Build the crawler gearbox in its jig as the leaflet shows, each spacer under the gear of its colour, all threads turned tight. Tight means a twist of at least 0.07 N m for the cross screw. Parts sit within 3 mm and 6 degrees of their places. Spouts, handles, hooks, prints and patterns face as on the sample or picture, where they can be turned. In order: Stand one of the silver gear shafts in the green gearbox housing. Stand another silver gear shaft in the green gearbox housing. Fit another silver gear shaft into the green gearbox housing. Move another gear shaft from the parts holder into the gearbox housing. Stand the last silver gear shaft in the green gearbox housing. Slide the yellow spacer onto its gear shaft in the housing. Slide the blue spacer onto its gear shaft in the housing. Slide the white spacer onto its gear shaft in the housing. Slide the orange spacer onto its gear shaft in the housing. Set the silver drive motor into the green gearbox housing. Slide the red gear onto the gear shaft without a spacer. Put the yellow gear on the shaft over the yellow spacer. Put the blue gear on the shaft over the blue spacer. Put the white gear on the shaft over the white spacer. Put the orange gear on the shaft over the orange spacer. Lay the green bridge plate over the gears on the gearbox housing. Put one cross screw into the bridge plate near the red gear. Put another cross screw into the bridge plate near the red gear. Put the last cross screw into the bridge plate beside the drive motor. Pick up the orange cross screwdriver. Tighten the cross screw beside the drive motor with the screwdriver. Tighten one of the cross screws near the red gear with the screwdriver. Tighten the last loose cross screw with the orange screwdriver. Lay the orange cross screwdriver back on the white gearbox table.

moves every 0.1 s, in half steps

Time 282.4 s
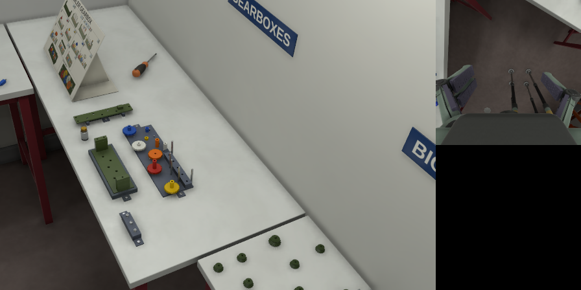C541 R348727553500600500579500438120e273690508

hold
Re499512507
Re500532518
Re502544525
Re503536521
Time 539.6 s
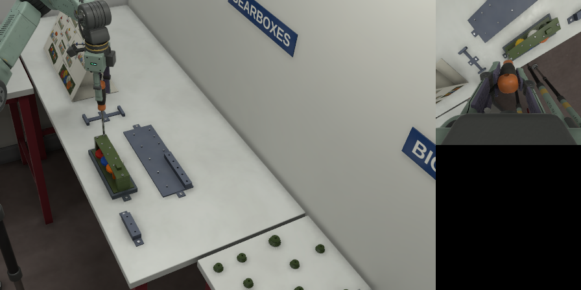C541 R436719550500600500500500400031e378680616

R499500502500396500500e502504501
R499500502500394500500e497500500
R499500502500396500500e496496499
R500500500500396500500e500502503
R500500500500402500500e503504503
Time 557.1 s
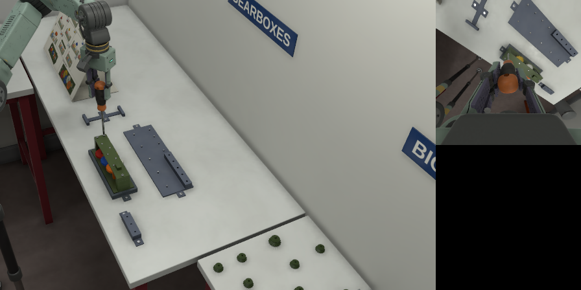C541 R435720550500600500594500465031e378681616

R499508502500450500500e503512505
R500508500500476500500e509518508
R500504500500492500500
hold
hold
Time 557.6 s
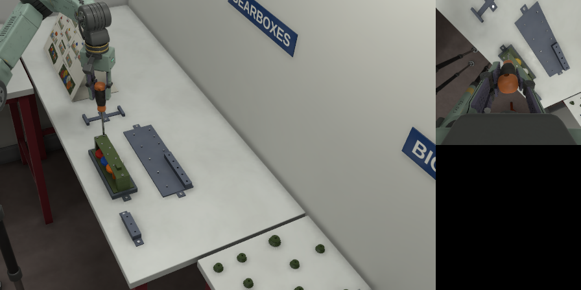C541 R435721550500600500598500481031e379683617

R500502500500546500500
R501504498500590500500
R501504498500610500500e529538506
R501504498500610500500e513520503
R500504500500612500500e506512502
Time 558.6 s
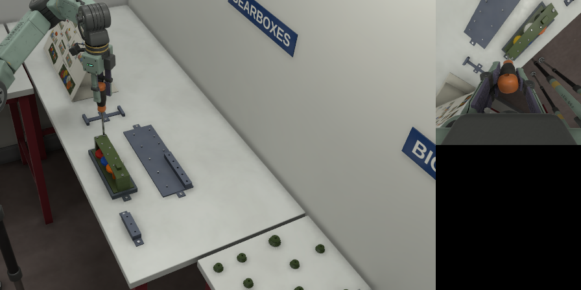C541 R435721550500600500458500409031e385690618

R498504499500612500500e494496500
R498504499500610500500e499502502
R498504499500610500500e502504501
R500504500500612500500e499500502
R498504499500614500500e496498502
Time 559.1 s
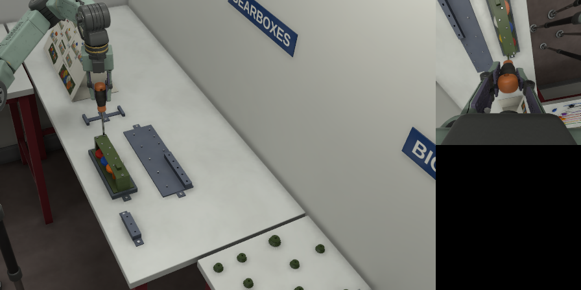C541 R435721550500600500401500487031e385690618

R500504500500610500500e499502502
R500504500500610500500e499504502
R500504500500610500500e496500502
R499504502500610500500e496498502
R499504502500612500500e499502502
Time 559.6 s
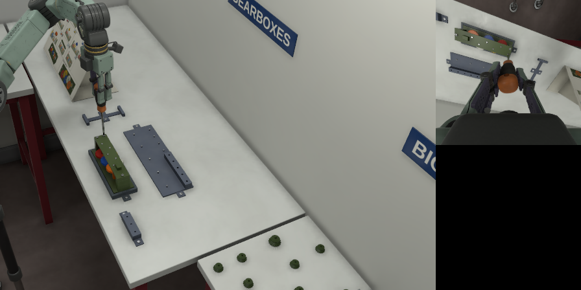C541 R435721550500600500435500576031e384690618

R499504502500612500500e500506503
R502504501500612500500e497500500
R502504501500612500500e497498500
R502504501500606500500e502506501
R500502500500568500500
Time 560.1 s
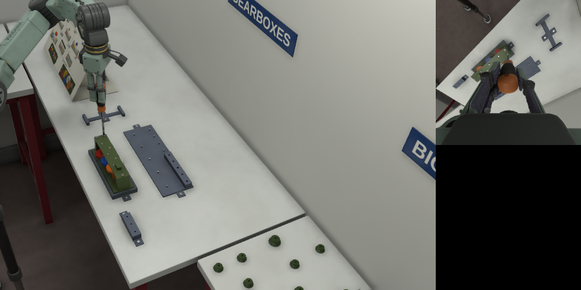C541 R435721550500600500525500597031e385690618

hold
hold
R500502500500502500500
hold
R500502500500500500500
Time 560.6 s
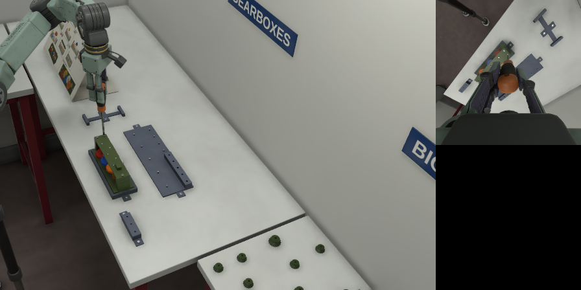C541 R435721550500600500529500596031e385691619

R500498500500492500500
R500492500500480500500
R500492500500450500500e475464495
R498496499500420500500e461446491
R498498499500404500500
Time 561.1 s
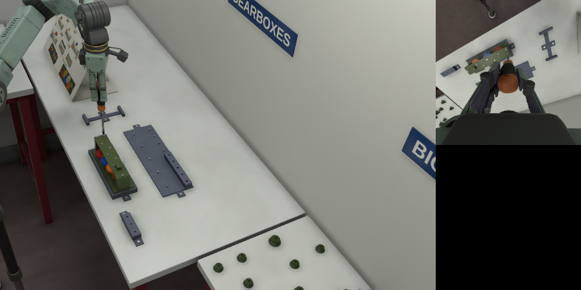C541 R435720550499600500486500599031e381684617

R500500500498400499500e480474493
R501500498498400499500e499500502
R501500498500400500500e498496499
R501500498500400500500e498492496
R500500500500404500500e503504500
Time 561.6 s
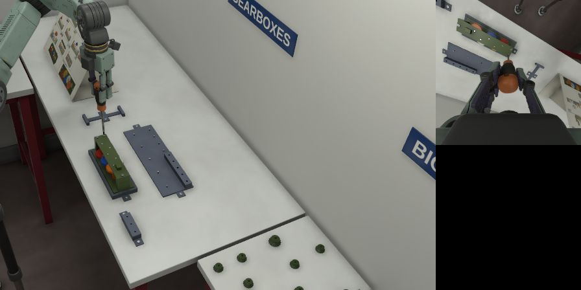C541 R435720550500600500413500549031e378680616

R500506500500426500500
R502510501500450500500
R500506500500474500500
R500502500500492500500
hold
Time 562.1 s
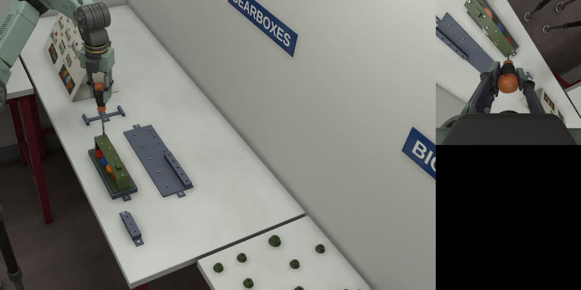C541 R435721550500600500402500519031e377679616

hold
R500502500500542500500
R500502500500582500500
R500502500500598500500e544560513
R499504502500594500500e525538508
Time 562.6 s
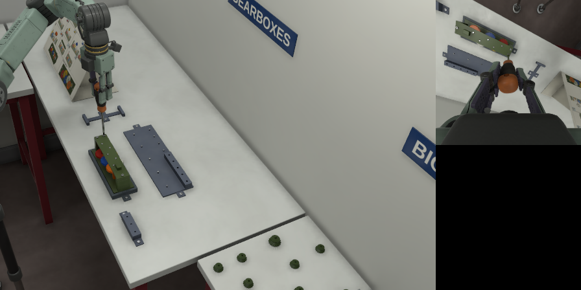C541 R435721550500600500426500567031e383688618

R500500500500492500500e498496499
hold
hold
hold
hold
R500502500500512500500
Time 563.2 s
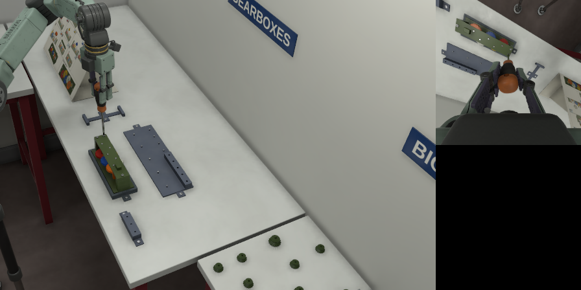C541 R435721550500600500418500557031e383687618

R497502500500526500500
R499504502500540500500
R500504500500546500500e506512502
R500504500500534500500
hold
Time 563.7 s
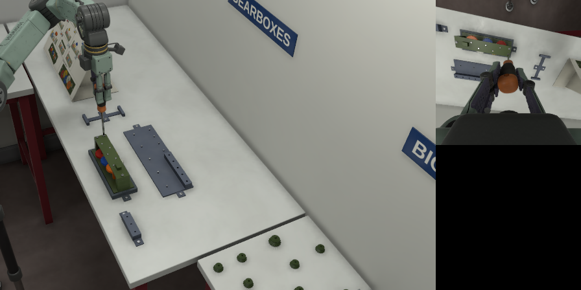C541 R435721550500600500438500579031e385690618

hold
hold
R500502500500494500500
R500498500500488500500
R500484503500490500500
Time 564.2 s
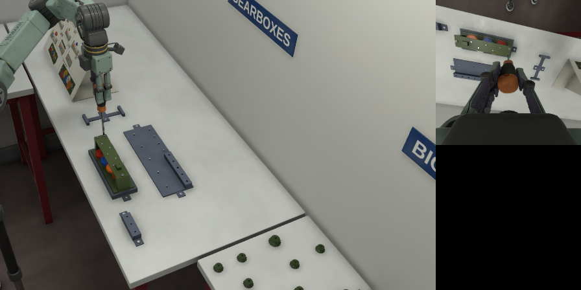C541 R435721550500600500435500576031e384690618

R503470513500494500500e488482498
R509472549501494498500e471494510
R515486585504490495500e442494519
R518498609505488494500e427494522
R517504611507486495500e436502520
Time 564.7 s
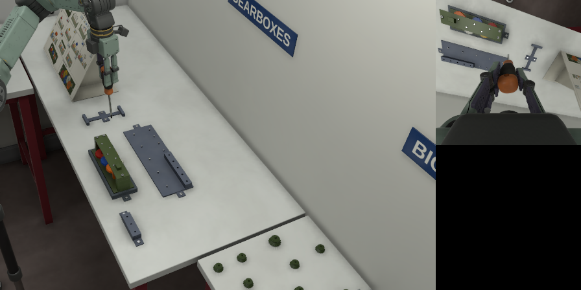C541 R438716569503600503429500571031e374688621

R518508609507486495500e446510517
R521510612508488494500e440494510
R521512615508488494500e445492506
R518512612508486494500e460504508
R520514610508486494500e473516511
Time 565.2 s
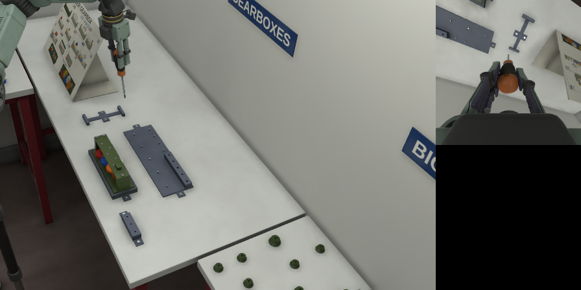C541 R443719599507599509421500561031e360689624

R520514610508488494500e479518509
R520516610507488495500e485518508
R520516613507488495500e489514507
R520516613509488495500e496510505
R520518610509486495500e499514504
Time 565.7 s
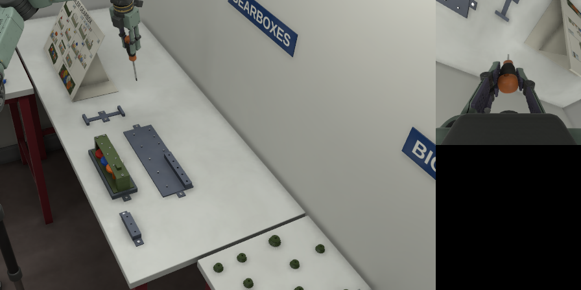C541 R448724628509598516415500552031e357693626

R519518608509486495500e505514504
R520518610509488495500e510512503
R520520613509488495500e516512503
R521522612508486496500e523512501
R522522610508486496500e531514500
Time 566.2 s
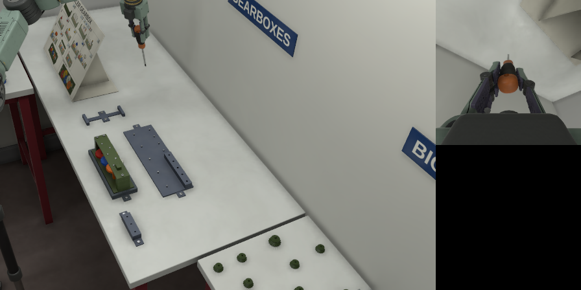C541 R452729658510597523409500541031e361696627

R522522607509488495500e534514500
R522524607509488495500e539514497
R521526606509488495500e549518497
R520528598508490496500e554526495
R517530585510490498500
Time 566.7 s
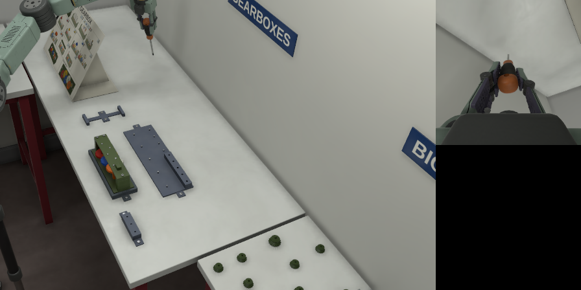C541 R457736686510595530405500531031e373701626

R515526560
R510522532504496498507
R505516512
R503516503
R501512496499500502500
